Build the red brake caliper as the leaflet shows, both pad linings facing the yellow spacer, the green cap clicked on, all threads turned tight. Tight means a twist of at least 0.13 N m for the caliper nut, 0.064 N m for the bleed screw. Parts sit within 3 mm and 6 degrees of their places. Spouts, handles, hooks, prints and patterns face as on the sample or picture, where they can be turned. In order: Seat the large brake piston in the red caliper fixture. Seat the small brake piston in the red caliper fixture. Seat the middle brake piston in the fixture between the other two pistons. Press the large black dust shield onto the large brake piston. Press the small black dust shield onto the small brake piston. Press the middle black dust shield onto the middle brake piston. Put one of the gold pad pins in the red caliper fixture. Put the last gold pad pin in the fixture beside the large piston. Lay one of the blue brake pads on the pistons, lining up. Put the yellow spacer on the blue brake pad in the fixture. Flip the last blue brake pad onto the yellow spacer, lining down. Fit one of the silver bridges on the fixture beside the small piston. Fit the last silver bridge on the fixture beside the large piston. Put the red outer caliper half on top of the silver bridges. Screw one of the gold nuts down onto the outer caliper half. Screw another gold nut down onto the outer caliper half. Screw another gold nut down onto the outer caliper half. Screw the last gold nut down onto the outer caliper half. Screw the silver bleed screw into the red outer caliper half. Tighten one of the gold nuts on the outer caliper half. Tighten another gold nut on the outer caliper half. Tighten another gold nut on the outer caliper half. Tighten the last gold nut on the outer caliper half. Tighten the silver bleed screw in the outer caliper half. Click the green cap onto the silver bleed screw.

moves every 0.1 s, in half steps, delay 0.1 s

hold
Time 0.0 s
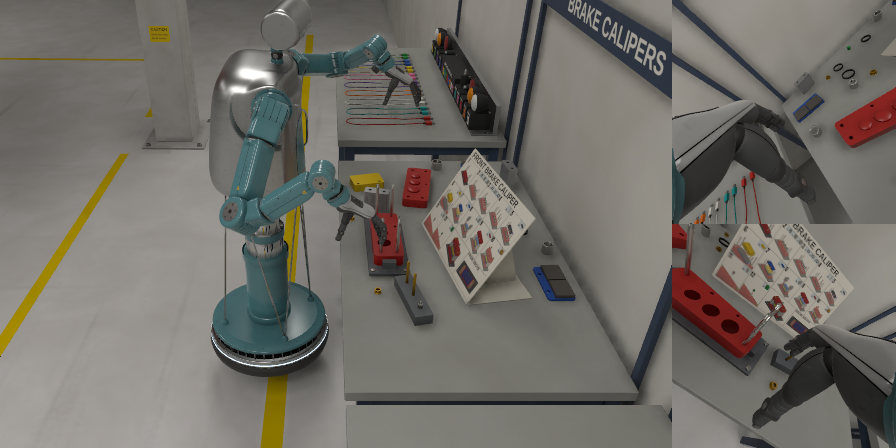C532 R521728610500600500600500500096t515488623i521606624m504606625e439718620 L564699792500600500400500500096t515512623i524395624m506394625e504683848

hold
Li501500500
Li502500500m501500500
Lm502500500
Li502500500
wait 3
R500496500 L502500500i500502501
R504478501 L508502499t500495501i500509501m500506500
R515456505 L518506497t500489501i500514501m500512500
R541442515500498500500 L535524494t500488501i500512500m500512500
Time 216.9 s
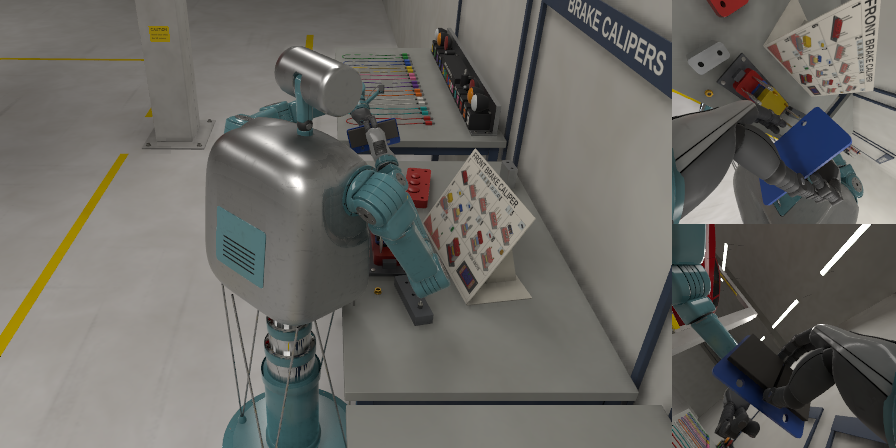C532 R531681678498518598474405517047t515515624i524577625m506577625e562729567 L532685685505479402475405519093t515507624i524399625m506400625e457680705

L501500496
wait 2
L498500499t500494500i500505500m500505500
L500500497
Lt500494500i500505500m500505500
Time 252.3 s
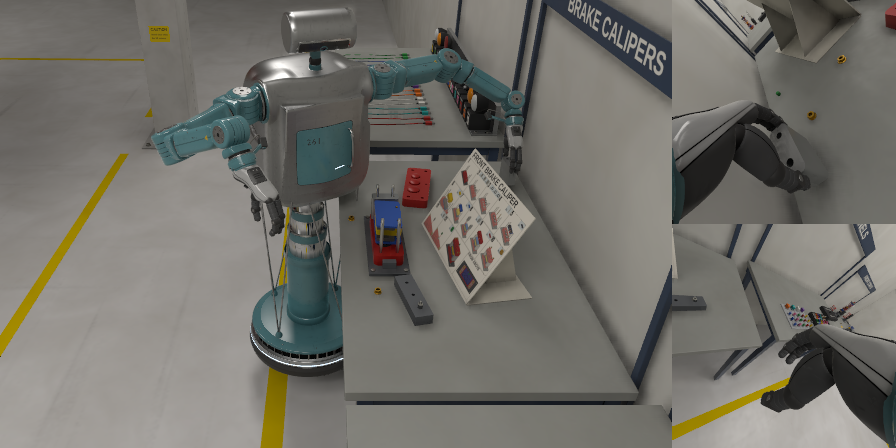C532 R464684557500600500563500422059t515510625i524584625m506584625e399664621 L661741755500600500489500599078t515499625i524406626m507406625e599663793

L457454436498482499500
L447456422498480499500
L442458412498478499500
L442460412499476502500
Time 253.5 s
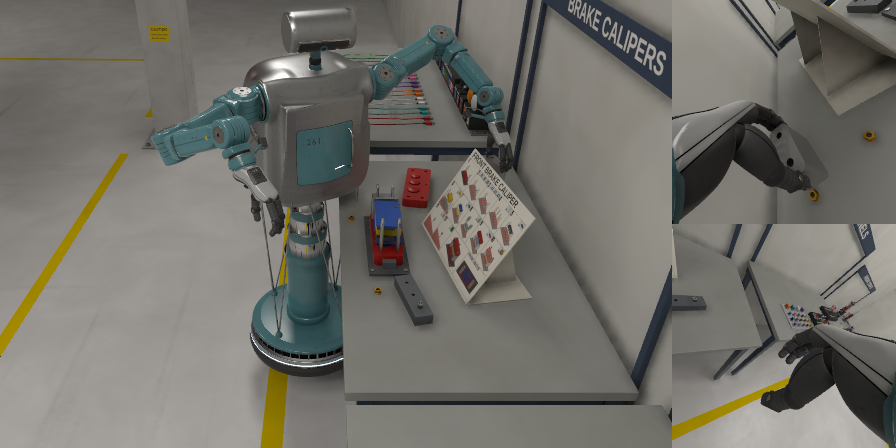C532 R464684557500600500563500422059t515510625i524584625m506584625e399664621 L640725722500600500462500592078t515499625i524406626m507406625e593646796

hold
B499497502
B496488509
B492475519
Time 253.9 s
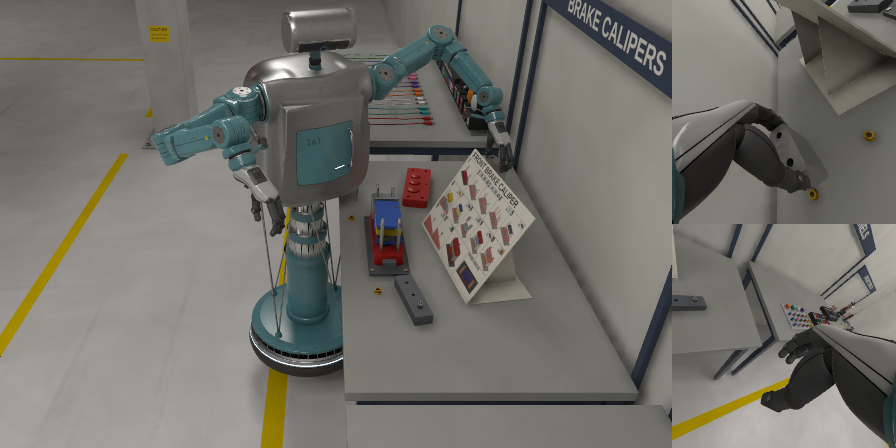C532 R464684557500600500563500423059t515510625i524584625m506584625e399664620 L639725723500600499461501592078t515499625i524406626m507406625e592646797

B488462528
B486452534
B484446539
B483442542
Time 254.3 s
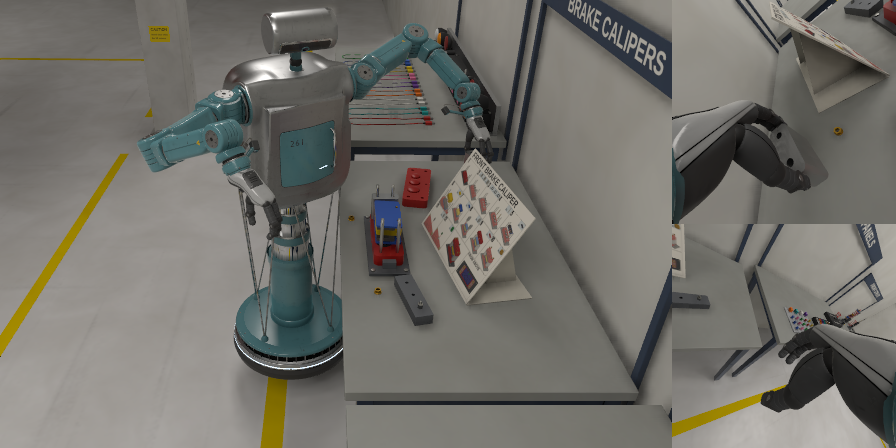C532 R461684552500600500570500429059t515510625i524584625m506584625e392664611 L621725733500600499453501588078t515499625i524406626m507406625e572646802

B483442543
L498496499502500501500 B484445541
B485451537
B488459530
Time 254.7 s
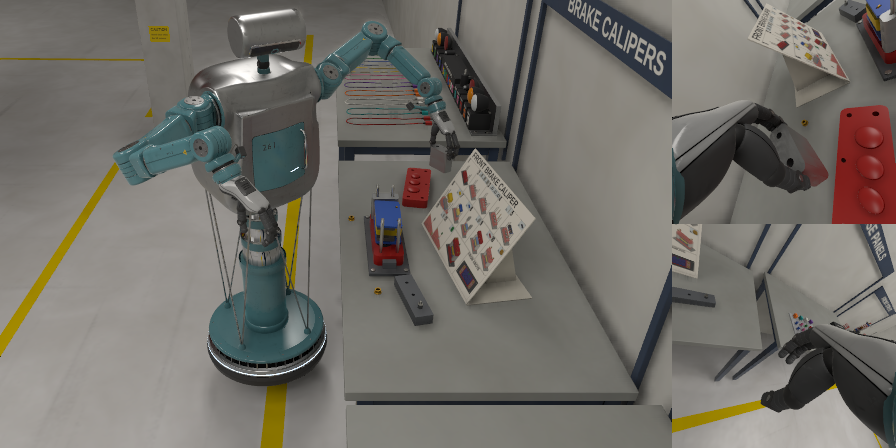C532 R459684544500600500579500439059t515510625i524584625m506584625e381664591 L591725746500600500441500581078t515499625i524406626m507406625e529646807

B491470522
B495483513
hold
hold
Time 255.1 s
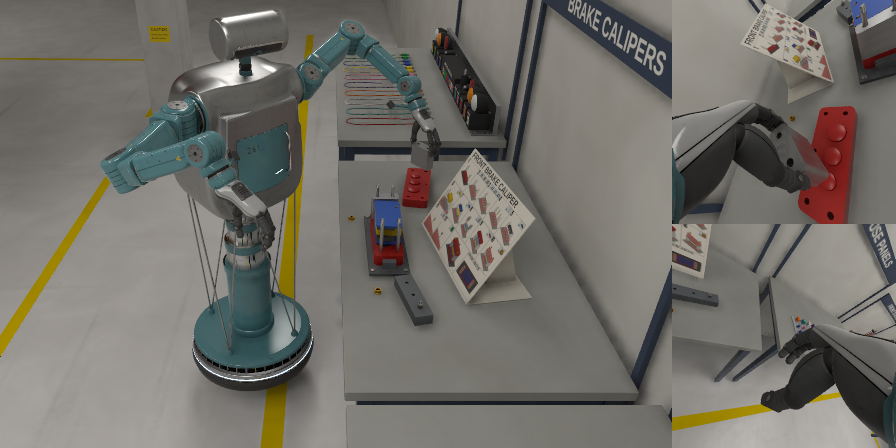C532 R458684541500600500582500443059t515510625i524584625m506584625e379664584 L581725749500600500437500578078t515499625i524406626m507406625e516645807

hold
hold
hold
hold
